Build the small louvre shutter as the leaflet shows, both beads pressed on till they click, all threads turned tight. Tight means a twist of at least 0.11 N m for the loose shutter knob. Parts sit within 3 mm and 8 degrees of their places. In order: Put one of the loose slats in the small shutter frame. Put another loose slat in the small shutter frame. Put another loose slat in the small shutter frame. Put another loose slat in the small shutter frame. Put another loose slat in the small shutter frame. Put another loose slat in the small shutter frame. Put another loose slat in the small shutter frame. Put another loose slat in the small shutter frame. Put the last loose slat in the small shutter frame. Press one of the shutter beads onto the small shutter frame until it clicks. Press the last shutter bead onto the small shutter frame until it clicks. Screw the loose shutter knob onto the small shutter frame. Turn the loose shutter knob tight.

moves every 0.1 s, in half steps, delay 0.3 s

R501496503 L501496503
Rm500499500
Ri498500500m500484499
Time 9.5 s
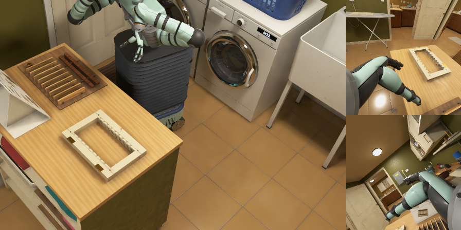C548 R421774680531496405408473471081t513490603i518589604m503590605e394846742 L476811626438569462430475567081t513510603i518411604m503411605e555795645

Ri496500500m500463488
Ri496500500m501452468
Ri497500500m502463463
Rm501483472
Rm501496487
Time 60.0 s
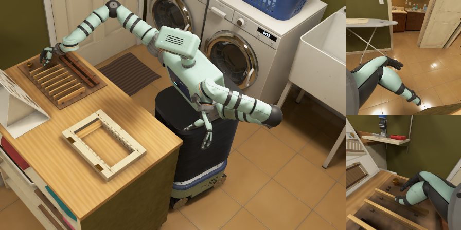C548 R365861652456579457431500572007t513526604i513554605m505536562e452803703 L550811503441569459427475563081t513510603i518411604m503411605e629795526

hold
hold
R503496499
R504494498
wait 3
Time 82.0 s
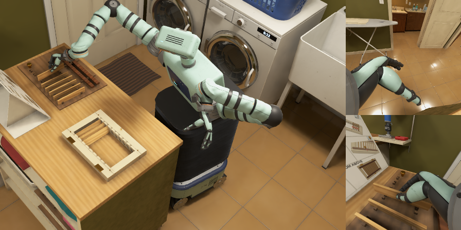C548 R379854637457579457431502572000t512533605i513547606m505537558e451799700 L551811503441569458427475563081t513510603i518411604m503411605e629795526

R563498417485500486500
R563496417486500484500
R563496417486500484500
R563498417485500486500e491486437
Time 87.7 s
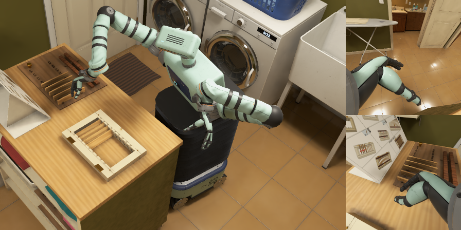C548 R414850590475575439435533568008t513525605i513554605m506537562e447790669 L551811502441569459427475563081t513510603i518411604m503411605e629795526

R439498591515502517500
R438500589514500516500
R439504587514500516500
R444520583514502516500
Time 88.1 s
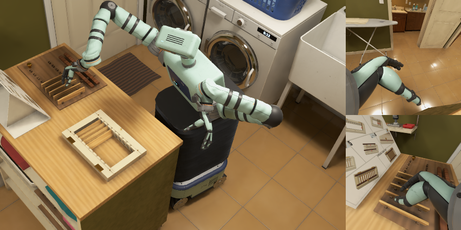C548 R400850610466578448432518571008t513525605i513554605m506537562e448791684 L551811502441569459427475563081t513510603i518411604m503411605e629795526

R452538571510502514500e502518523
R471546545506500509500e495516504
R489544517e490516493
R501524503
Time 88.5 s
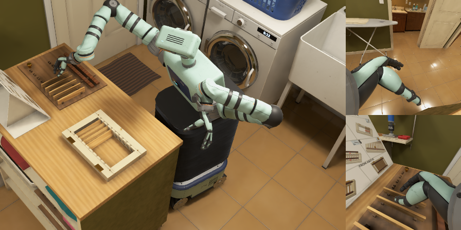C548 R387854629458579456431503572008t513525605i513554605m506537562e450796695 L551811503441569459427475563081t513510603i518411604m503411605e629795525

R503506502
hold
hold
hold
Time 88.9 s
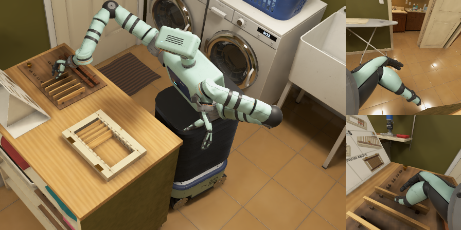C548 R384862633456579457431500572008t513525605i513554605m506537562e450798696 L550811502441569459427475563081t513510603i518411604m503411605e629795526

hold
R501496498
hold
R503496499
hold
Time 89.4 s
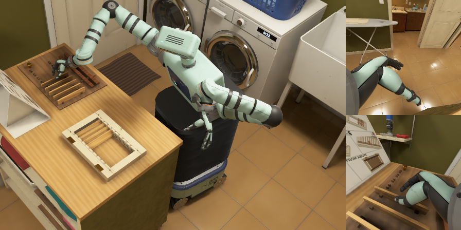C548 R384862633456579457431500572008t513525605i513554605m506537562e450798696 L551811502441569459427475563081t513510603i518411604m503411605e629795526

hold
R502498501
R502506501t500506500i501496500
R501518503502500501500
R499520502
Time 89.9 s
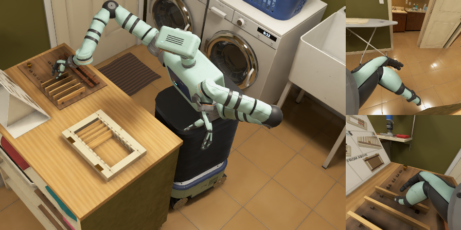C548 R384861632456579457431500572008t513525605i513554605m506537562e449798696 L551811502441569459427475563081t513510603i518411604m503411605e629795526

R500510500t500506499i500496500
Rt500505499i500496500
Rt500505500i500496500
Rt499500500i500498500
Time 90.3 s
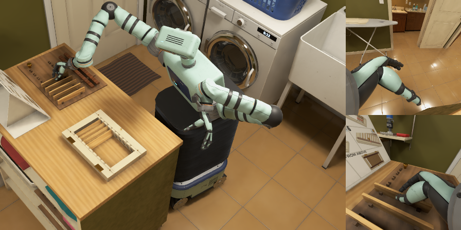C548 R383865632455579458431500572001t513530605i514550605m506537562e448799694 L550811502441569459427475563081t513510603i518411604m503411605e629795526

Rt500504498i501496498m500500499
R502486501t500505498i501495498m500500497
R502464501t500507498i501494498
R509440494499502497500m500500497
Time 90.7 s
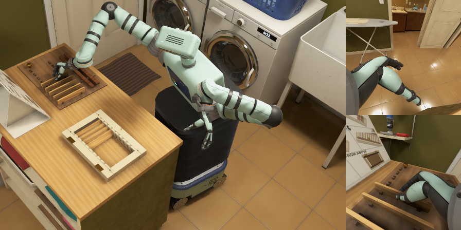C548 R384865632455579457431500572000t513532605i513548606m506537562e448800694 L551811502441569458427475563081t513510603i518411604m503411605e629795526

R519424479498502496500m500500497
R532436458494500494500t501506498
R550464434490500489500m500500497
R559486419487502487500
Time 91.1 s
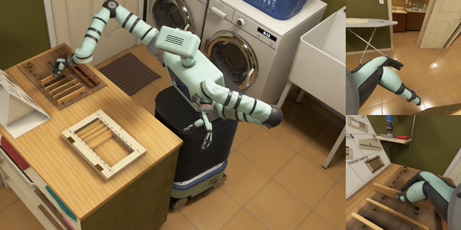C548 R385856631456579457431501573000t512533604i514547605m506537559e450798696 L550811503441569458427475563081t513510603i518411604m503411605e629795526

R561496416487502487500e489480440
R563498417487500487500e491482440
R564496420485500486500
R562496419485500486500
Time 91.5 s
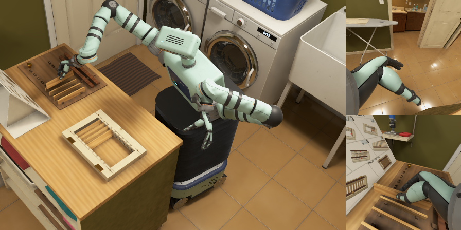C548 R395850616462579452432512573000t513533604i513547605m506537556e449793689 L551811502441569458427475563081t513510603i518411604m503411605e629795526

R562496419487500487500
R562500419488500485500
R562498419486500484500
R562498419485500486500
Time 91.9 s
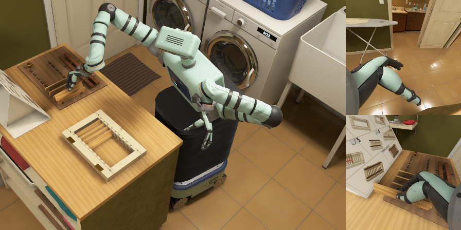C548 R409850597469577444435526571000t513533604i513547605m506537556e448790676 L551811502441569458427475563081t513510603i518411604m503411605e629795526

R562498419485500486500
R562496419485500486500
R562498419487500487500
R562498419487500487500
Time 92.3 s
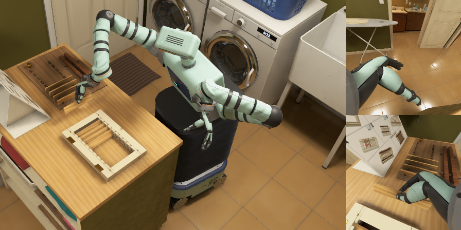C548 R423850578477574437439539569000t513533604i513547605m506537556e447790662 L551811502441569458427475563081t513510603i518411604m503411605e629795526

R562498419484500487500
R560506422484500487500
R558518425488500490500
R547528442491500492500
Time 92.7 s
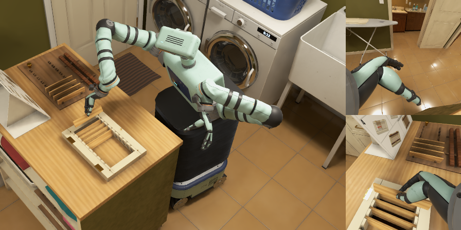C548 R437850559484570430444552565000t513533604i513547605m506537556e448792647 L551811502441569459427475563081t513510603i518411604m503411605e629795526

R532534466
R516528486
R506512499
hold
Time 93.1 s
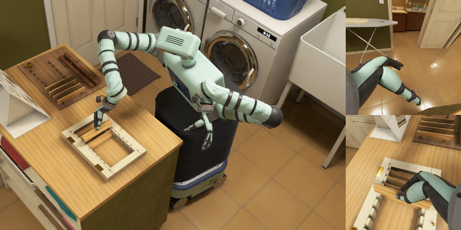C548 R448856544489566425448560561000t513533604i513547605m506537556e452797633 L551811502441569459427475563081t513510603i518411604m503411605e629795526

hold
R501496503
hold
hold
R500496504t502506498
